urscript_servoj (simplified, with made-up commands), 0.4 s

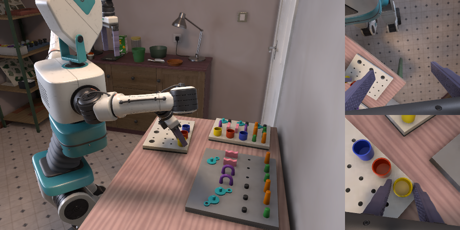R joints 105 45 -121 128 -123 70 101, 455 -195 849, 45 -7 -89, -16 -99 0, 50. L joints 159 43 -114 101 143 -107 56, 309 208 1214, 0 0 -100, 0 100 0, 128. Torso joints 322. Camera -212 -1112 1555, 50 74 -45, 83 -56 0
right: servoj([1.8252, 0.7842, -2.1065, 2.2359, -2.1519, 1.2287, 1.7613])
right: rq_move(156)
left: servoj([2.7823, 0.7420, -1.9829, 1.7685, 2.4968, -1.8676, 0.9836])
left: rq_move(0)
set_torso([0.322])

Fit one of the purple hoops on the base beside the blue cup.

right: servoj([1.9403, 0.8478, -2.0436, 2.2572, -1.9855, 1.2850, 1.6727])
left: servoj([2.7827, 0.7409, -1.9823, 1.7667, 2.4977, -1.8688, 0.9836])
